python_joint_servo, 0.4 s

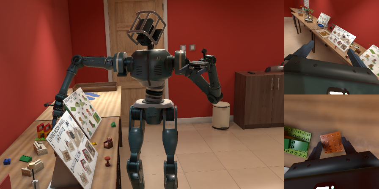R joints 28 99 -86 84 -101 22 65, 219 -697 24, 15 -30 -94, -88 -48 2, 63. L joints 11 42 32 136 -98 75 -3, 417 281 433, 80 -56 -22, -57 -82 3, 110. Torso joints 461. Base. Camera 2032 312 672, -96 -18 -22, -18 98 -4
right.servo_j([0.485, 1.728, -1.506, 1.473, -1.758, 0.382, 1.131])
right.gripper.move(0.063)
left.servo_j([0.185, 0.729, 0.562, 2.372, -1.704, 1.305, -0.059])
left.gripper.move(0.110)
torso.move(0.461)
base.move(0.000, 0.000, 0.000)

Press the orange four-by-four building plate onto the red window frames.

right.servo_j([0.539, 1.833, -1.415, 1.544, -1.540, 0.459, 0.706])
right.gripper.move(0.053)
left.servo_j([0.186, 0.729, 0.561, 2.372, -1.704, 1.305, -0.058])
